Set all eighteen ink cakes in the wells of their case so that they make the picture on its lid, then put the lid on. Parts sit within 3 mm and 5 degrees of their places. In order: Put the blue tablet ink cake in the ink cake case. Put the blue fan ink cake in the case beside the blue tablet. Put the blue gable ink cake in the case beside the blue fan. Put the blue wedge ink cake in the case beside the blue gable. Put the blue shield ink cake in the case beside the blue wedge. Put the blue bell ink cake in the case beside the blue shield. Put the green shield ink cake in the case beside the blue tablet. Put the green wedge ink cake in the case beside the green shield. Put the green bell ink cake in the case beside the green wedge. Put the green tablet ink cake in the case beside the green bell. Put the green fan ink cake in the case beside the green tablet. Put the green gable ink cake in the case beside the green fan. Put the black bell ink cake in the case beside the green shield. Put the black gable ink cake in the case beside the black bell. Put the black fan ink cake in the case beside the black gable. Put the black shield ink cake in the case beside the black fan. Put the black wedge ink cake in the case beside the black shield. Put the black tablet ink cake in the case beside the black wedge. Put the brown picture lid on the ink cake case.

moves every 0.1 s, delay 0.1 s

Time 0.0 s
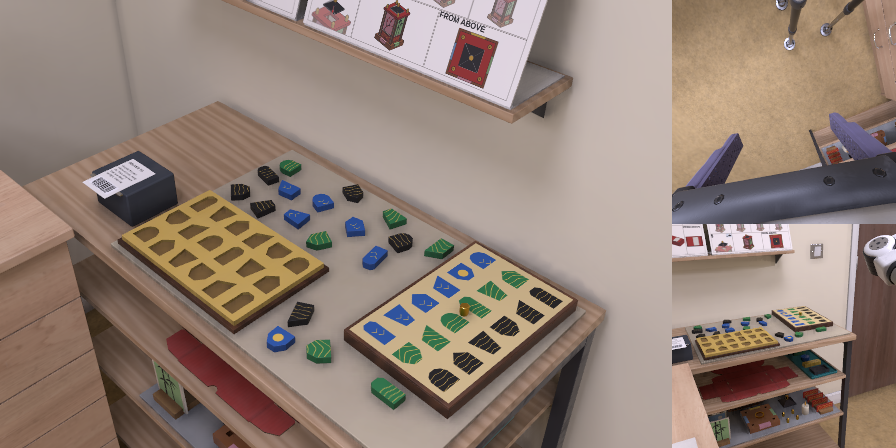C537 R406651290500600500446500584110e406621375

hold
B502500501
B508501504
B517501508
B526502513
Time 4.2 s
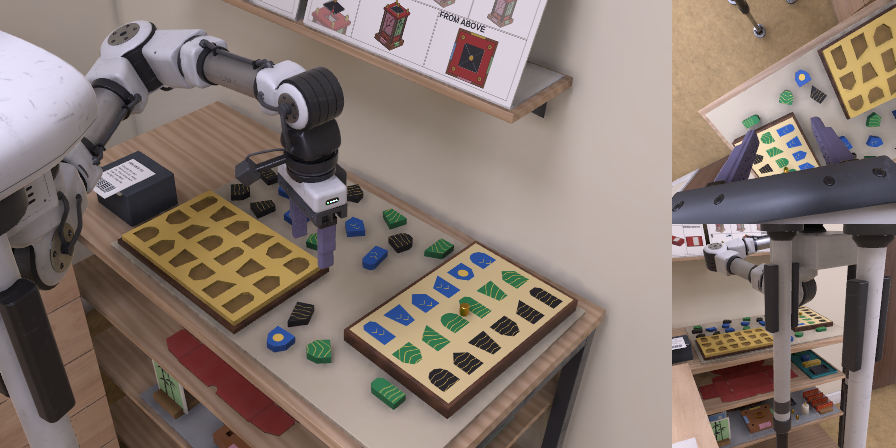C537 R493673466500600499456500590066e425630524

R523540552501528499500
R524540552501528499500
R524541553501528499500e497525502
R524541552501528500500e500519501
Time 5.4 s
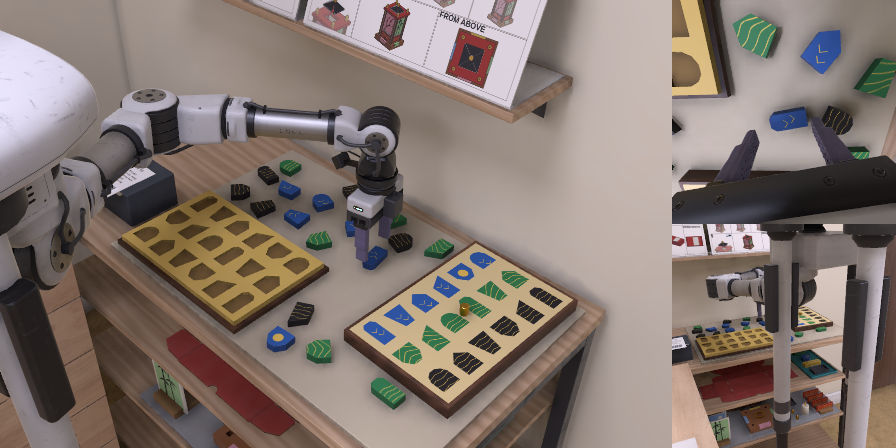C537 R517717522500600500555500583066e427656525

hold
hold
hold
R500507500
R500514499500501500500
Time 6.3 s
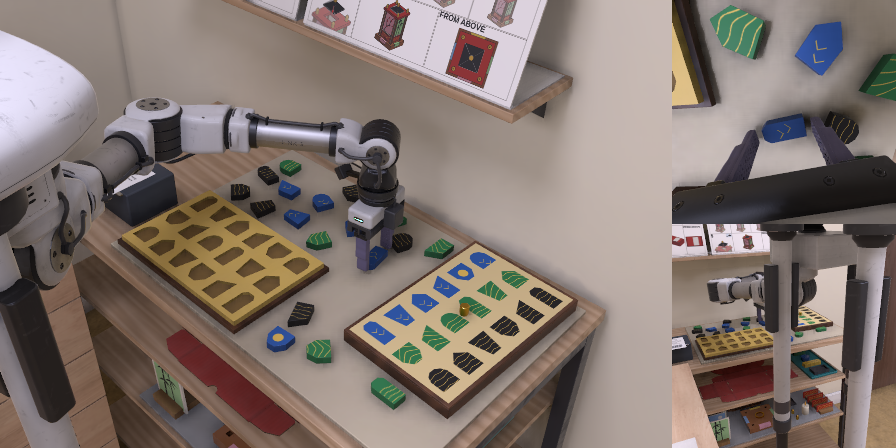C537 R517724523500600500557500582066e427660525

hold
hold
R500500500500500500479
hold
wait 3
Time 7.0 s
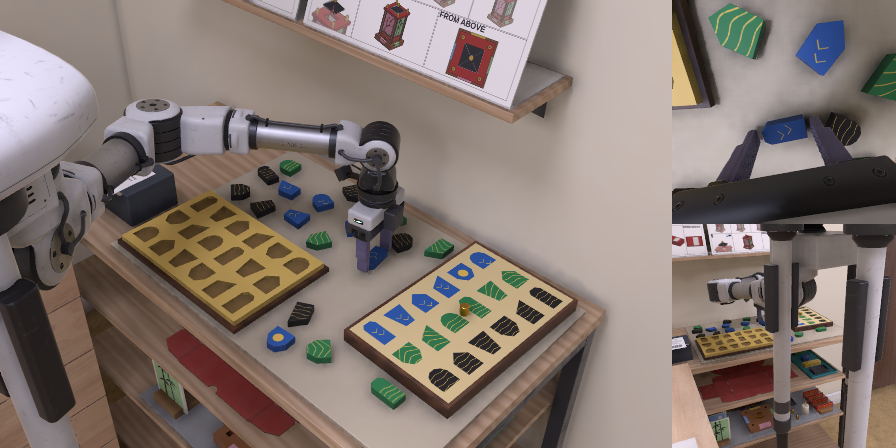C537 R517724523500600500557500582057e427660525

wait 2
R500500501500500500493
R500496501500500500504
R500488500
R498485501500502500500
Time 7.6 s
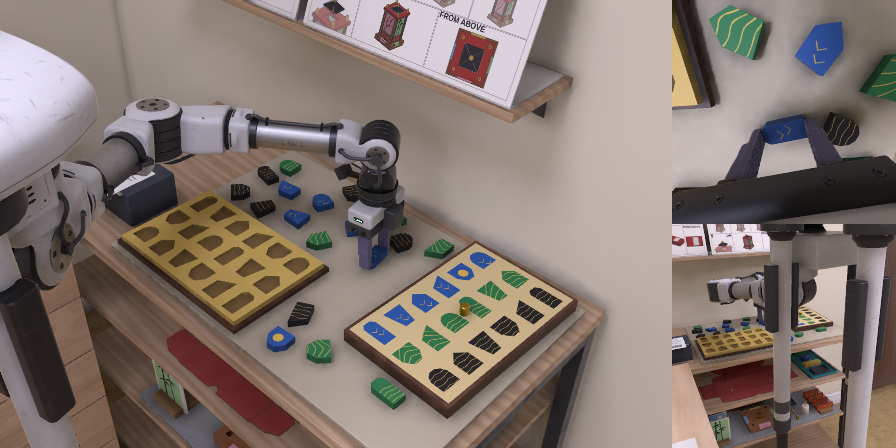C537 R517723523500600500557500582051e427660525

R494489503500507500500
R486494507500517500500e487494504
R476495511500528500500e477493506
R467494515500538500500e468493507
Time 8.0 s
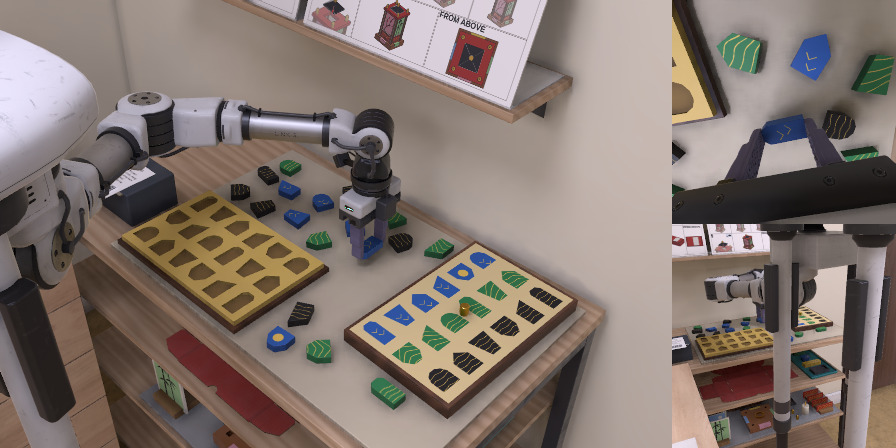C537 R513719525500600501570500572051e424658526

R461494518500546500500e461493507
R458494519500550500500e458493505
R457494520500551500500e457494503
R457494520500552500500e457495500
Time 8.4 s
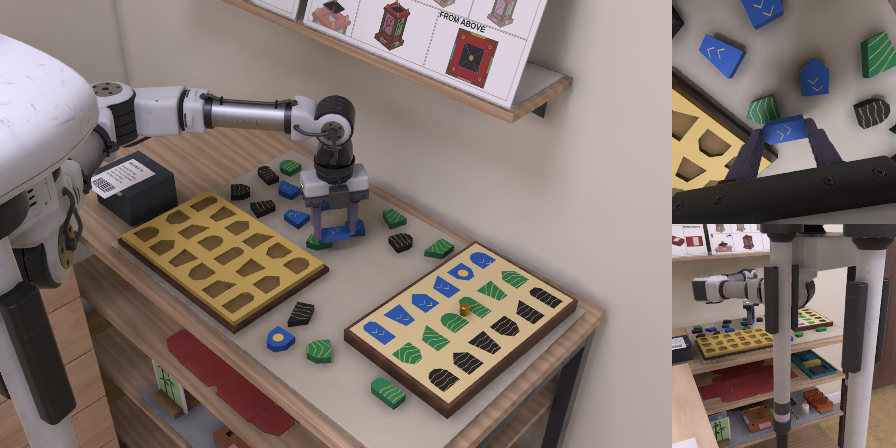C537 R497716532500600501599499515051e409655528

R457498520500552501500e459496499
R457498520500552501500e461494497
R457500520500552501500e461497495
R457497520500551500500e461495493
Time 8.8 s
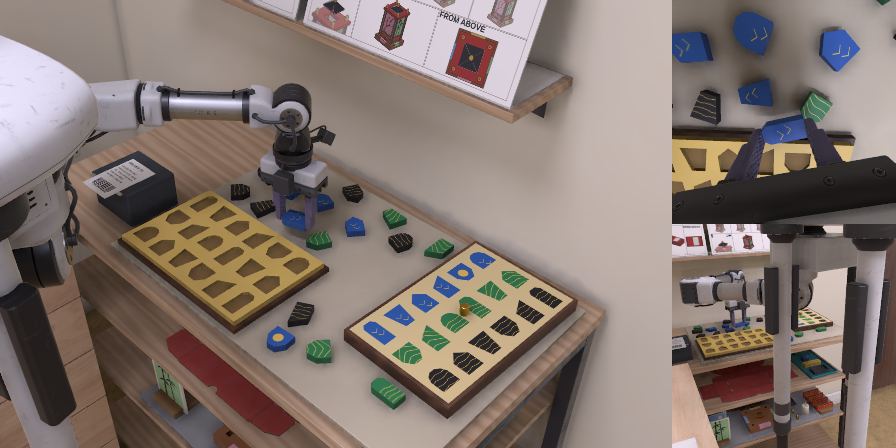C537 R479715540500600500583500444051e392653528

R457500519500551500500e461498491
R463500517500544500500e470499492
R480500510500526500500e483499495
R494500503e497499499
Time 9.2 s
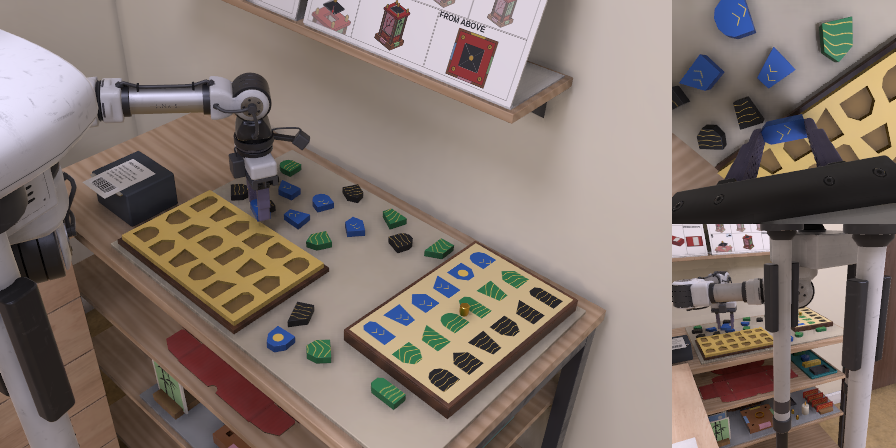C537 R463715547500600500532500405051e377652525

Re500499500
hold
hold
R499499500500495500500
R498498501500488500500
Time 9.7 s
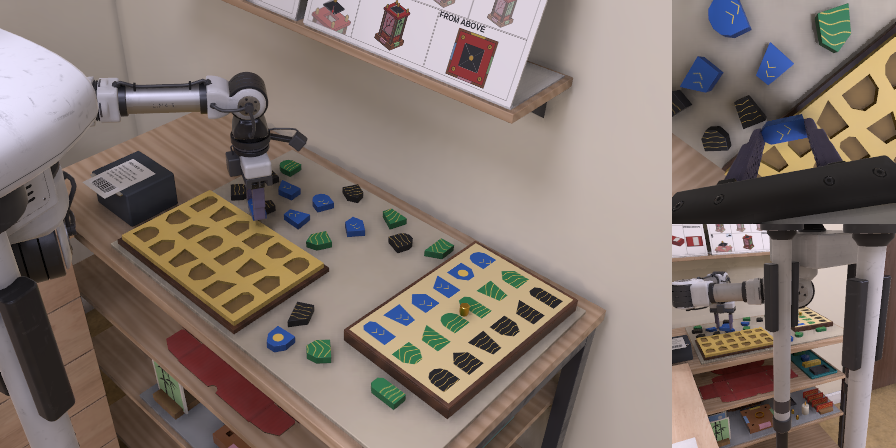C537 R462715548500600500530500404051e375652524

R496498502500477500500
R494499503500467500500e497500499
R493499503499457500500e494499498
R491499504499451500500e494498498
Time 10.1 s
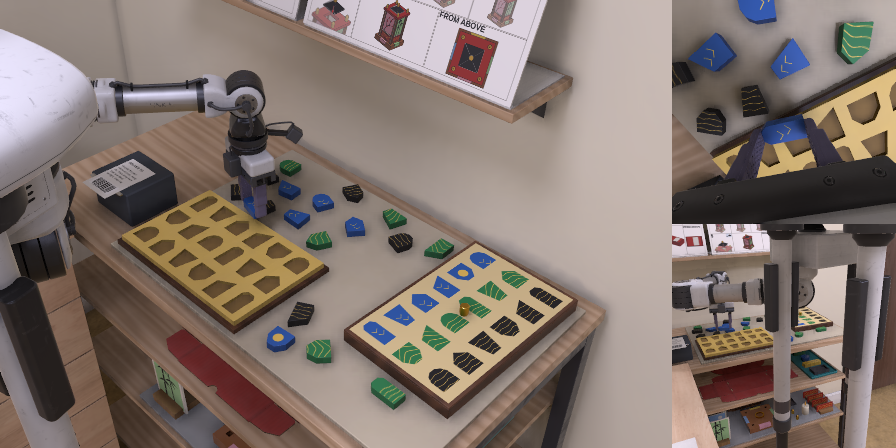C537 R461714548500600501557500417051e374652524

R491499504500448500500e492501497
R491500504500448500500e492503497
R491499504500448500500e492501497
R490500504500448500500e492501497
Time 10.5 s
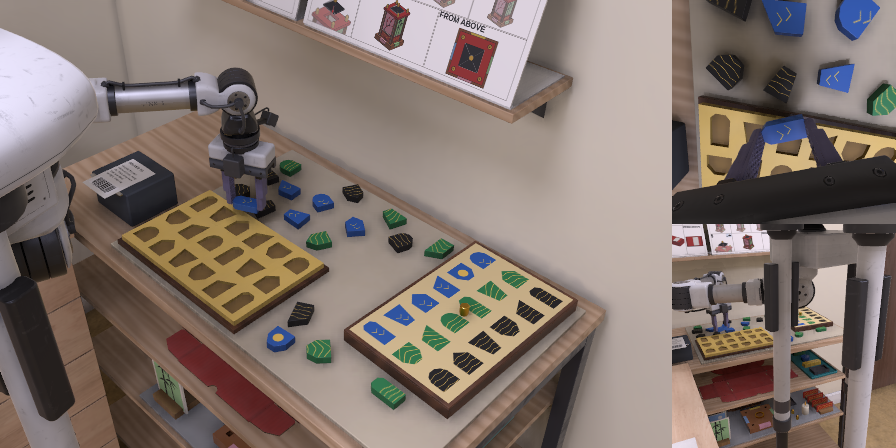C537 R457714550501600500597499475051e371652523

R491499504500448500500e493502497
R491500504500448500500e496503498
R491500505499448500500e496502498
R491500505500448500500e493502497
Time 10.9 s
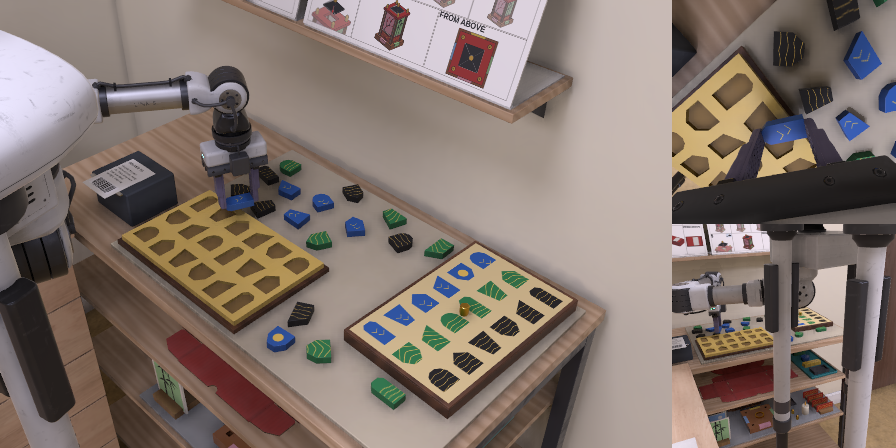C537 R454714551500600501588499547051e368653521

R491500504500447500500e493501497
R491500504500447500500e493501497
R491500504499448500500e494503497
R491500504499448500500e494503497
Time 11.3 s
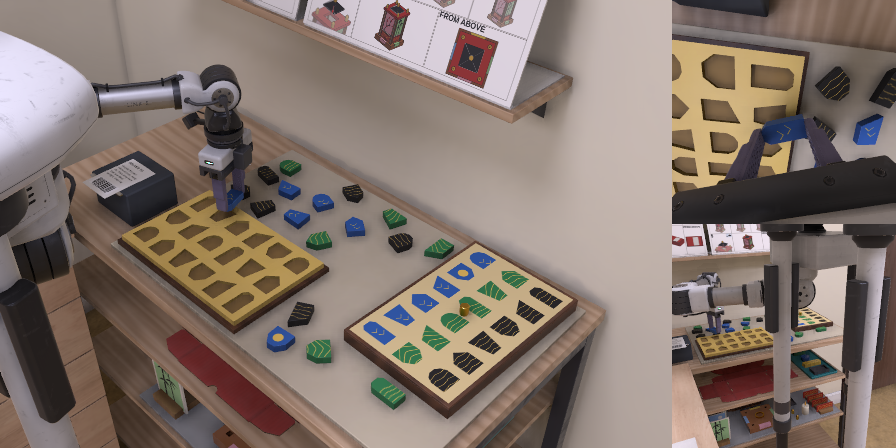C537 R450714553500600501533499595051e366654520

R491500504500448500500e494502497
R491501504500448501500e494503497
R491500504500448500500e495505497
R491501504500448500500e495504497
